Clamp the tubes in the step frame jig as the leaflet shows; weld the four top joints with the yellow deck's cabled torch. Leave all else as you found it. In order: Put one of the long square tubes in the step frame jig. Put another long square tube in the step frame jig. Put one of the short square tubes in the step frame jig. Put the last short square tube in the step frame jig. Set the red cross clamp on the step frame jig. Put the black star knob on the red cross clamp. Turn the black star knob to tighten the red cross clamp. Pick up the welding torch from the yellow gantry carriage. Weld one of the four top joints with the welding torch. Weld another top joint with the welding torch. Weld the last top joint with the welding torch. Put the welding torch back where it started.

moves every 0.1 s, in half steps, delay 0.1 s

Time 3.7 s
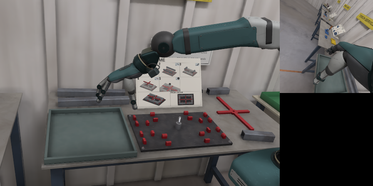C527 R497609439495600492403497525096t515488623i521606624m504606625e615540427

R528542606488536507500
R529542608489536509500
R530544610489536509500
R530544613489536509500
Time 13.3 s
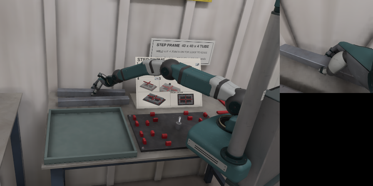C527 R452687607441580489482500598034t515520624i521568625m504569625e551611532

R500494500
R500490500
R500484500
R502476499
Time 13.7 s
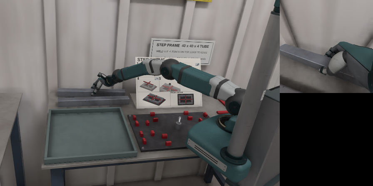C527 R452687607442580489482500598034t514520624i521568625m504569625e551610532

R502468499
R502456499
R500448500t506530491
R502436499
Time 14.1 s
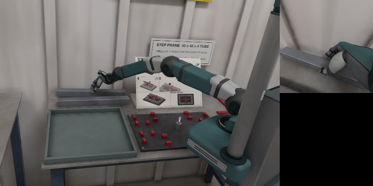C527 R452678607441580490482499598000t516541619i520551620m504561623e552605531

R501454497t502517494i500492498m501490497
R499452498i500493499m500494499
R500458496t499490506i501507505m500501504
R501474497t499491505i500505504m500502504
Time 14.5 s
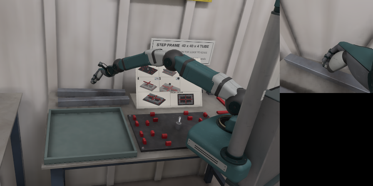C527 R452668607441580489482499598003t516539622i521555624m504557624e553597530

Rt499496504i500502503m500500503
Rt500503501i500496500m500495500
Rt500505501i500494500m500494500
Rt500506500i500495500m500495500
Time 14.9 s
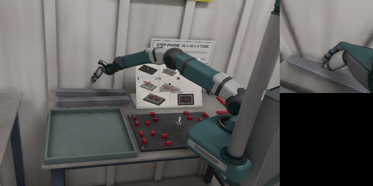C527 R452668607441580489482500598000t515539625i521553626m504553626e553597530

Rt500492500i500508500m500510500
Rt500479499i500523499m500522500
Rt501476500i500526500m500526500
Rt500480500i500519500
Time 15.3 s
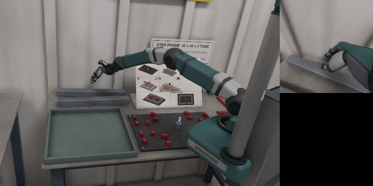C527 R452669607441580489482500598034t515523625i521572626m504572626e553597530

Ri500510500m500510500
Ri500505499
hold
hold
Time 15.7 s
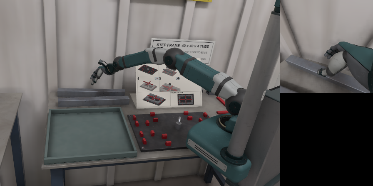C527 R452669607441580489482500598055t515512625i521582625m504582626e553597530

hold
hold
hold
hold
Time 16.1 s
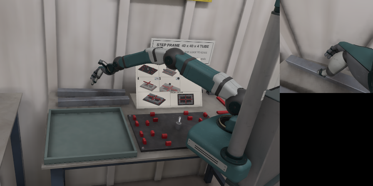C527 R452669607441580489482500598056t515511625i521582625m504582626e553597530

R500520500
R501542502
R501560502
R501564502
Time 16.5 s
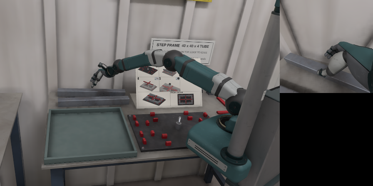C527 R452678607441580489482500598056t515511625i521582625m504582626e552602531

R500556500500500500500
R500544500
R500534500
R503530501500500500500
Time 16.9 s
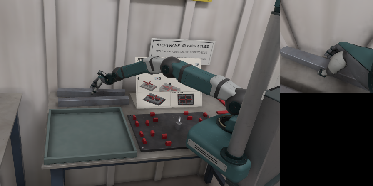C527 R452687607441580489482500598056t515511625i521582625m504582626e551610532

R503520501
hold
R500500500
hold
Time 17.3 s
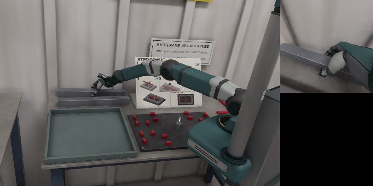C527 R452688607441580489482500598056t515511625i521582625m504582626e551612532

Rt500506499i500495500m500494499
hold
Rt500506500i500495500m500495500
Rt500504500i500495500m500495500
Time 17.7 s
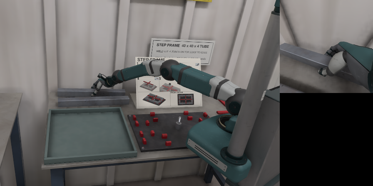C527 R452688607441580489482500598045t515517624i521577625m504576625e551612532

Rt500503500m500495500
Rt500499500i500495500m500495500
Ri500496500m500495500
Ri500496500m500501500
